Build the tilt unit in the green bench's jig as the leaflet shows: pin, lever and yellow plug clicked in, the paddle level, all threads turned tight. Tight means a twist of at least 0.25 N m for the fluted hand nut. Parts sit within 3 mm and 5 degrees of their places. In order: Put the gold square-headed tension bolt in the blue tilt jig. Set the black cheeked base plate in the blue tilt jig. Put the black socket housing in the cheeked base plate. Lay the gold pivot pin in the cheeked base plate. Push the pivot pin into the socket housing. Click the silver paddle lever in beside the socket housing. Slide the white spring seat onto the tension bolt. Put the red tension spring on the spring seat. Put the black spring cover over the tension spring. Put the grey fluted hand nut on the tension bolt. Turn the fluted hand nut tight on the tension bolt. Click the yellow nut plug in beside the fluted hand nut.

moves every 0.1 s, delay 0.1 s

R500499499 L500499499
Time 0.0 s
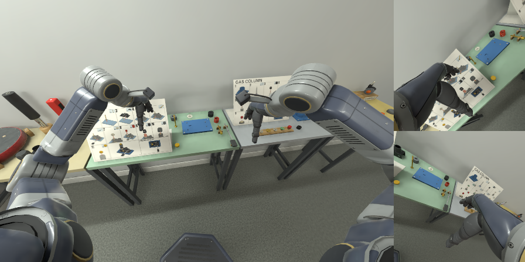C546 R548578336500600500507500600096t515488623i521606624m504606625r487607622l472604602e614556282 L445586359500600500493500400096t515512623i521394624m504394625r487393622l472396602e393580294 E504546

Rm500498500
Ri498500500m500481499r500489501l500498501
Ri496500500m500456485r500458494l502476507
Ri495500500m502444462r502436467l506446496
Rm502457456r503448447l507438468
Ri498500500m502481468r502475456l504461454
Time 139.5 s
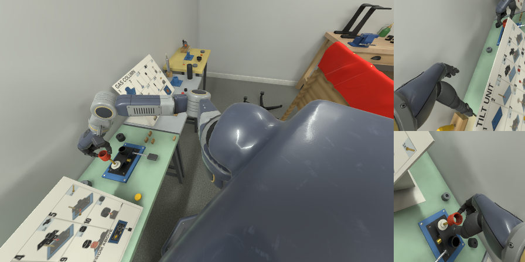C550 R404613320500600501404500470018t515523624i515567625m507545563r490543556l478542551e501577354 L378571208500600500560500420096t515512623i521394624m504394625r487393622l472396602e417573137 E443550

hold
hold
R502502500
R502505500
R502508501501500500500
R501510501
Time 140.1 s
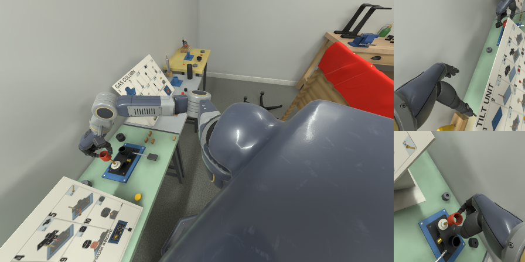C550 R404614320500600501405500470018t515523624i515567625m507545563r490543556l478542551e501578354 L378571208500600500560500420096t515512623i521394624m504394625r487393622l472396602e417573137 E443550

R501514501
R501516500
R501517500
R501517501
R502514500
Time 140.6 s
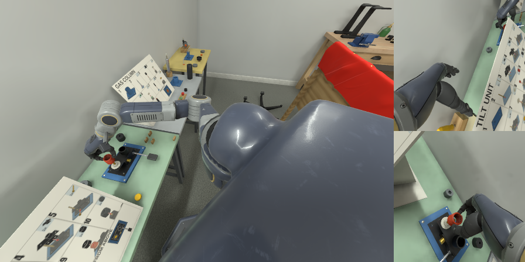C550 R404622320500600502405501470018t515523624i515567625m507545563r490543556l478542551e502582352 L378571208500600500560500420096t515512623i521394624m504394625r487393622l472396602e417573137 E443550

R502509500e502503499
R501504500500500501500e501500500
hold
hold
hold
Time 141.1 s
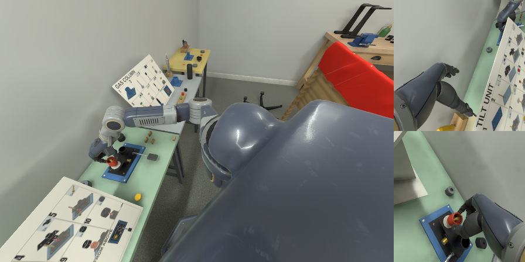C550 R404627320500600502404500470018t515523624i515567625m507545563r490543556l478542551e503584352 L378571208500600500560500420096t515512623i521394624m504394625r487393622l472396602e417573137 E443550

hold
R501500500
R501502500
R501503500499501499500
R501503500
R501503499500500500500
R501503500
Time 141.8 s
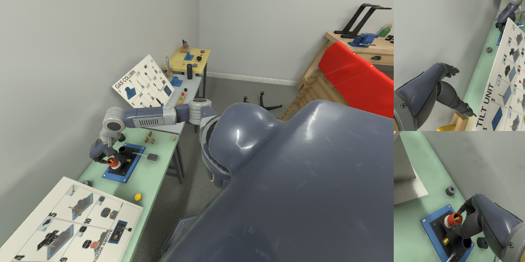C550 R404628320500600501404501471018t515523624i515567625m507545563r490543556l478542551e503585351 L378571208500600500560500420096t515512623i521394624m504394625r487393622l472396602e417573137 E443550

R502503500
R502505500
R501506500
R501504501
R501502500
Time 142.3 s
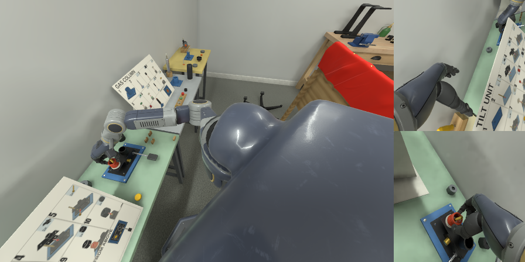C550 R404631320500600501404501471018t515524624i515567625m507545563r490543556l478542551e503586351 L378571208500600500560500420096t515512623i521394624m504394625r487393622l472396602e417573137 E443550

hold
hold
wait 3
R501499500
hold
hold
